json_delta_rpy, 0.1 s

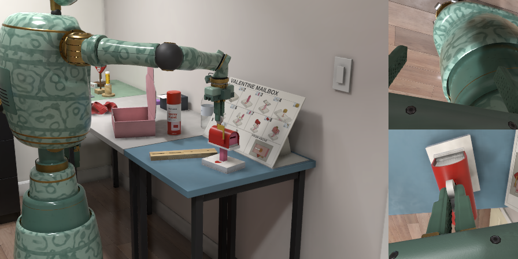R 518 -402 968, 1 0 -100, 99 12 1, 6. L 140 158 703, 0 0 -100, 0 -100 0, 110. Base. Camera -628 -1951 1484, 53 80 -28, 83 -55 0

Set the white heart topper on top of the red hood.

{"right": {"grip": 0.18}}
